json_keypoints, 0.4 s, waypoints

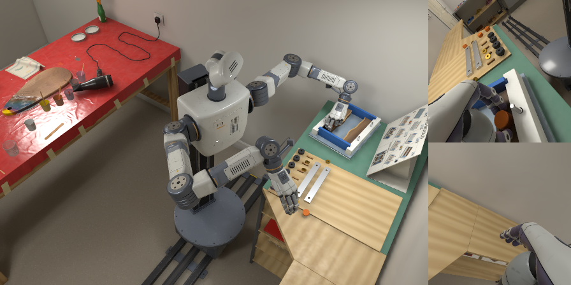R 551 -73 1160, 0 0 -100, 100 0 0, 96, tips 15 -12 123, 21 106 124, 4 106 125, -13 107 122, -28 104 102. L 268 608 901, 0 0 -100, -34 94 1, 30, tips 15 -24 125, 24 -69 126, 6 -69 125, -10 -43 56, -22 -42 51. Base. Camera 994 -742 2296, -53 41 -74, 61 80 1
{"right": {"points": [551.1, -73.2, 1280.2, 493.1, -73.3, 1160.2, 609.1, -73.3, 1160.1], "thumb": [15.0, -12.0, 123.1], "index": [21.1, 105.6, 124.2], "middle": [3.9, 106.3, 125.3], "ring": [-12.5, 106.7, 121.6], "little": [-28.1, 104.4, 102.2]}, "left": {"points": [268.0, 607.8, 1021.0, 259.1, 631.8, 901.1, 275.9, 584.8, 900.9], "thumb": [14.8, -24.0, 124.7], "index": [24.1, -69.0, 125.9], "middle": [6.4, -69.1, 125.3], "ring": [-10.3, -42.8, 55.6], "little": [-22.2, -41.6, 50.5]}, "base": [0.0, 0.0, 0.000]}

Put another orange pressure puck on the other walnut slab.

{"right": {"points": [551.1, -73.3, 1280.3, 493.1, -73.3, 1160.3, 609.1, -73.3, 1160.2]}, "left": {"points": [268.0, 607.7, 1021.1, 257.0, 637.7, 901.3, 278.1, 578.8, 900.9], "thumb": [14.8, -18.0, 124.8], "index": [24.2, -76.4, 125.8], "middle": [6.4, -75.1, 125.3], "ring": [-10.3, -40.1, 62.5], "little": [-21.9, -39.7, 56.3]}, "base": [0.0, -0.1, 0.000]}
